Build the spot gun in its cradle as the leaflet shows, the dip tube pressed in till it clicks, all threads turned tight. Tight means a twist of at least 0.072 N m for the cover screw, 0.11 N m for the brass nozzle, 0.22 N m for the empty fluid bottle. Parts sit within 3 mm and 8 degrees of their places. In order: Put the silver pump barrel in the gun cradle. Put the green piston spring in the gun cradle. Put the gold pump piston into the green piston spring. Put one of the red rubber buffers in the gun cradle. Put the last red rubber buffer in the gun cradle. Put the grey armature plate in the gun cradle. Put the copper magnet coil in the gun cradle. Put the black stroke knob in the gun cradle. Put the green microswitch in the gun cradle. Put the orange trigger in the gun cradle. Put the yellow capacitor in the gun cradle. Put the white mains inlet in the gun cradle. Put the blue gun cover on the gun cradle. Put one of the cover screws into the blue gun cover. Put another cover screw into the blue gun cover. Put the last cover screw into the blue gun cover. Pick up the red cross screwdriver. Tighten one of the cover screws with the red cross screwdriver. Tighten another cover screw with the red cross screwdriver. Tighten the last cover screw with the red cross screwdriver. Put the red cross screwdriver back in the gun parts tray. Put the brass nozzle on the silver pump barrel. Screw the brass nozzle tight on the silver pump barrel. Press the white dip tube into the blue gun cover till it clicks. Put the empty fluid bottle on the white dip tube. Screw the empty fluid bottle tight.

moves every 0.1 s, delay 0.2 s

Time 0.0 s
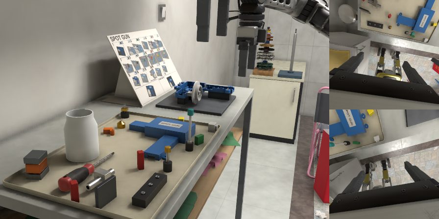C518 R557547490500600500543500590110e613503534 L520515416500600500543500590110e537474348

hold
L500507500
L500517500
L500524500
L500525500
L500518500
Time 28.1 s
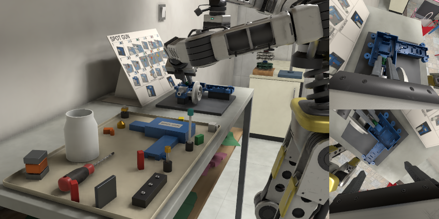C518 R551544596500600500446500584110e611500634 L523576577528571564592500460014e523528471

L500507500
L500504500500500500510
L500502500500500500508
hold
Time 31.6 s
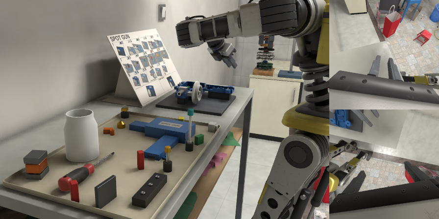C518 R609544616500600500497500600110e680500617 L575566614558571540557499418022e519523524

hold
hold
L490497493503501503500
L477494485507502506509
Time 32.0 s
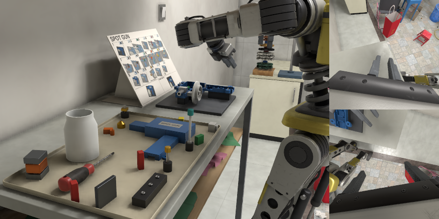C518 R608544616500600500497500600110e679500617 L574566614558571540558499418022e518523523

L463493475511503510500
L455495467514504513500
L451496461515504514500
L451497458515505515500
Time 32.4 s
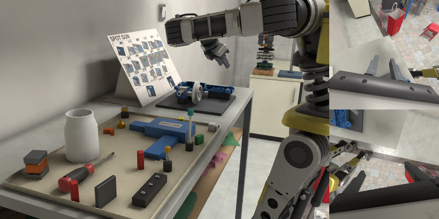C518 R608544616500600500497500600110e679500617 L562563605551572548554516417031e510521515

L454497455514505517500
L456498453513504517500
L458498451512504518500
L460500449512504518500
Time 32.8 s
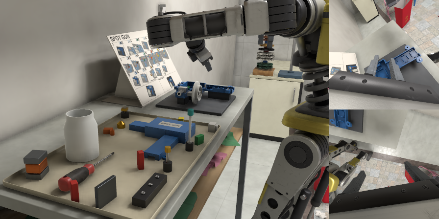C518 R608544616500600500497500600110e679500617 L541562587538570561541547422031e497518489

L462500448511504518500
L464499446510504519500e512489430
L466499445510503520500
L469499444509503520500
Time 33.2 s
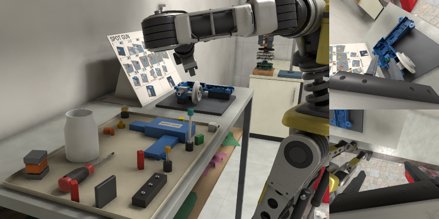C518 R608544615500600500497500600110e679500617 L523561564523566572520569431031e495516458

L472501442508503520500
L474501443507503520500
L479500450506502518500
L485500458505501516500
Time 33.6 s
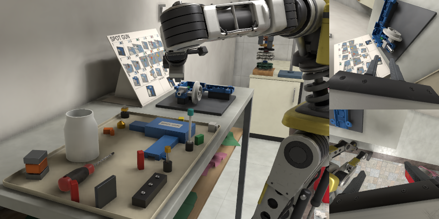C518 R608544615500600500497500600110e679500617 L509561539507559580494581441031e507511428

L487501462503501515500
L487501461503501515500e537499472
Re500500500 L488501458503501516500e546510472
L489500456503501516500e554518474
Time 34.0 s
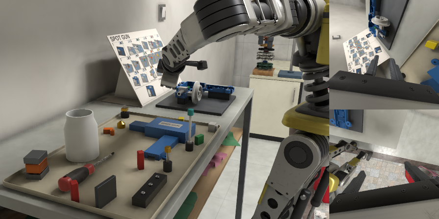C518 R608544616500600500497500600110e679500617 L503561522496554584476581447031e523504411

L490501450503501519500e565525476
L490502442503501523500e576537484
L492503437502500525500e580540494
L496503436502499525500e570529503
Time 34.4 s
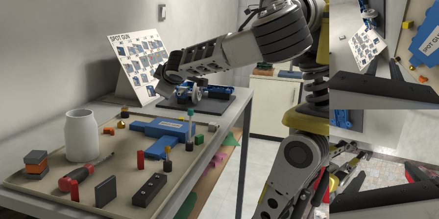C518 R608544616500600500497500600110e679500617 L498561502484547587456575451031e547512399

L498504442500499524500e552514506
L499504448499498522500e531492502
L501504451499498521500e515474497
L502505450498497522500e506466495
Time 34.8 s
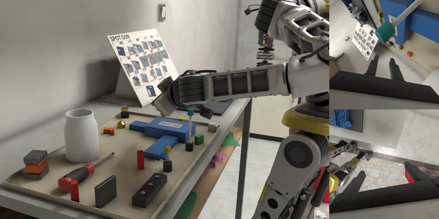C518 R608544615500600500497500600110e679500617 L495563473466533588430553453031e577524399

L503506449498496523500e503474497
L505509447497495524500e501486499
L508514445496493526500e501497500
L508517455496494522500e498507500
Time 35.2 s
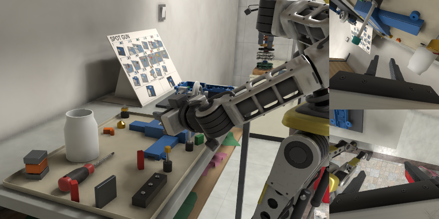C518 R608544616500600500497500600110e679500617 L496565450452521585419527448031e581513398

L505518473497496514500e495512500
L502514488498498507500e494510500
L501508495499499503500e495505500
L500504498e495500499
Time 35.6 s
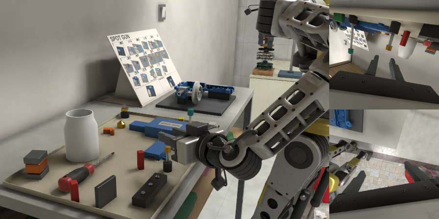C518 R608544615500600500497500600110e679500617 L499572433441510580419502441031e581514398

L500502499500500501500
hold
hold
hold
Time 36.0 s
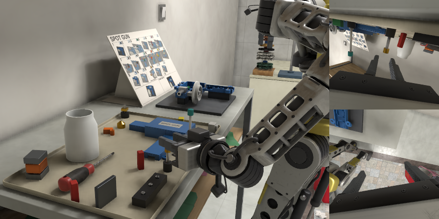C518 R608544615500600500497500600110e679500617 L499574432441508580420500440031e579516397

L499507502
L498513504500500499500
L499514503
L500512501
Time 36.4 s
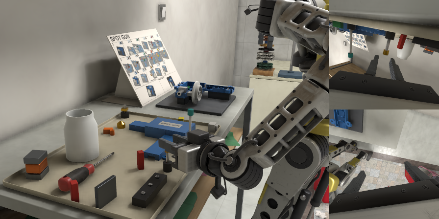C518 R608544616500600500497500600110e679500617 L499576433441509580420500440031e579517398

L500508500
L500504500
hold
hold
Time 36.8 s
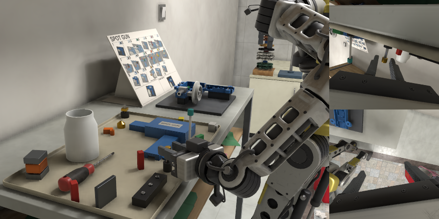C518 R608544615500600500497500600110e679500617 L499581433441509580420500440031e578521398

L500500500500500500480
hold
hold
hold
hold
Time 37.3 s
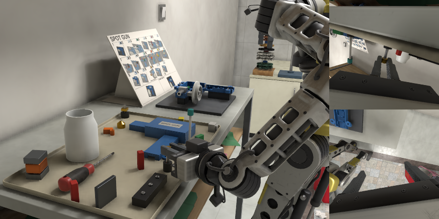C518 R608544615500600500497500600110e679500617 L499581433441509580420500440014e578521398

L500500500500500500496
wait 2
L500488500
L500475500
L499468500e499467496
L497465502501500497500e494461496
